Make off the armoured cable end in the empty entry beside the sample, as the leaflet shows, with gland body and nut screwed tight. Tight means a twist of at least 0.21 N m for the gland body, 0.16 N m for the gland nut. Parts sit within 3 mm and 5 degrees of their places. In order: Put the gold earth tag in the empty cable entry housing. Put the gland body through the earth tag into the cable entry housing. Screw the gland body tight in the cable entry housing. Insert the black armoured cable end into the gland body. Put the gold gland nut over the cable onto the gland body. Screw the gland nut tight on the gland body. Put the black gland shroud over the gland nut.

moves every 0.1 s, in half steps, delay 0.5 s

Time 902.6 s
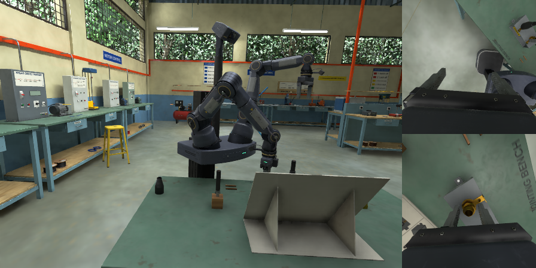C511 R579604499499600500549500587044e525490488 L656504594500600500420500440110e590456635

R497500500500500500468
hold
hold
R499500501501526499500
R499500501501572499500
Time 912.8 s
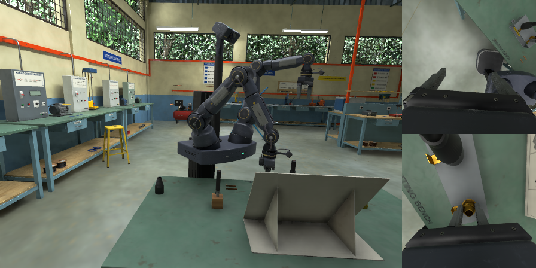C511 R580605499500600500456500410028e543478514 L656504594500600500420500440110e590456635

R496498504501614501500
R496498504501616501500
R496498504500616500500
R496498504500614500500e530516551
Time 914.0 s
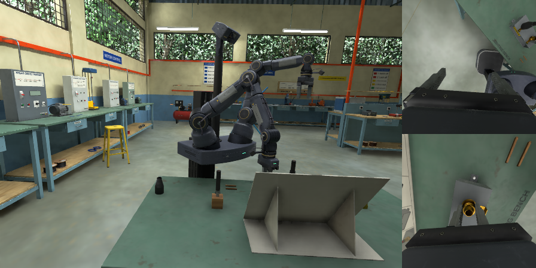C511 R579605499500600500493500600028e560484542 L656504594500600500420500440110e590456635

hold
R499498501500500500515
R499498501500500500509
hold
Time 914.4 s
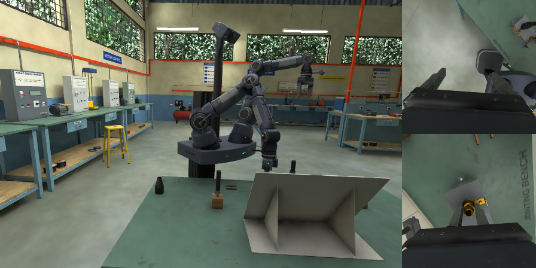C511 R579605499500600500534500594028e562486547 L656504594500600500420500440110e590456635

hold
R497500500500474500500
R496500498500428500500
R496498498500394500500
R497498500500384500500
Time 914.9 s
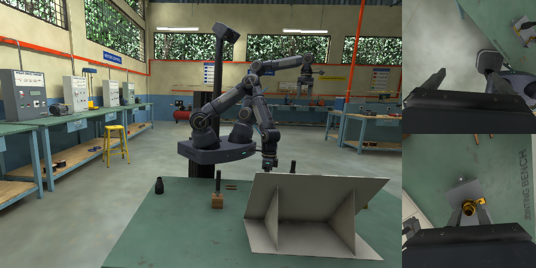C511 R579605499500600500534500594037e562486547 L656504594500600500420500440110e590456635

R497500500500386500500
R499500499501386499500
R500498500501382499500
R500498500500382500500
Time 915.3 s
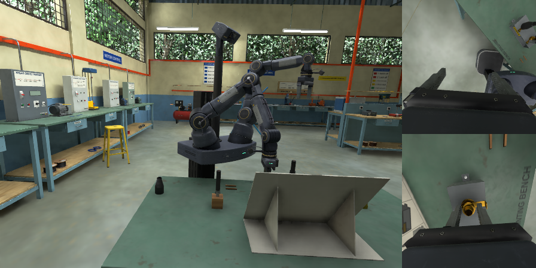C511 R579605499500600500488500599037e559484542 L656504594500600500420500440110e590456635

R499498501500384500500
R499498501501384499500
R497500500501384499500
R497500500500386500500
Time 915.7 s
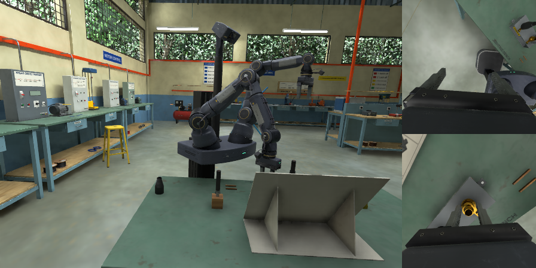C511 R579605499500600500417500555037e554480532 L656504594500600500420500440110e590456635

R499498501500384500500
R500498503500386500500
R497498503500388500500
R497498503501388499500
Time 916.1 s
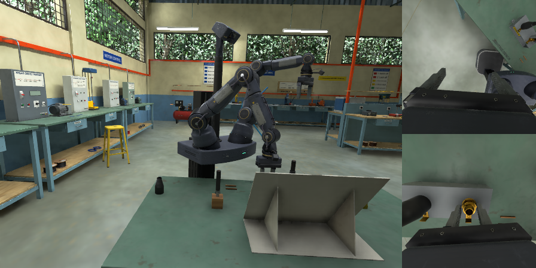C511 R579605499500600500404500471037e548478522 L656504594500600500420500440110e590456635

R497500503501386499500
R496500501500386500500
R496498501500384500500
R497498500500386500500e479510468
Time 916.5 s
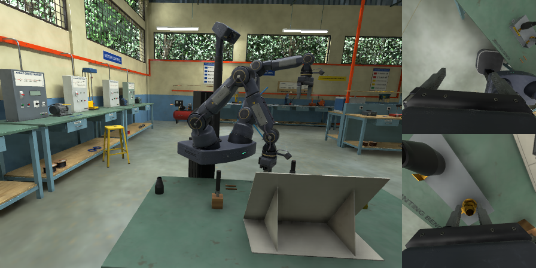C511 R579605499499600500461500408037e543478514 L656504594500600500420500440110e590456635

R497500500501384499500
R497500503501384499500
R496498501499388499500
R497498500499386499500
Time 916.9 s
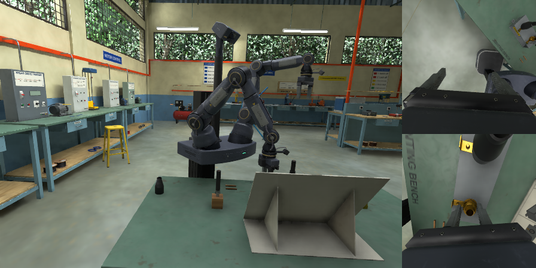C511 R579605499499600500545500411037e537480505 L656504594500600500420500440110e590456635

R497500500500382500500
R497500500500386500500
R497498500501388499500
R497500500501386499500
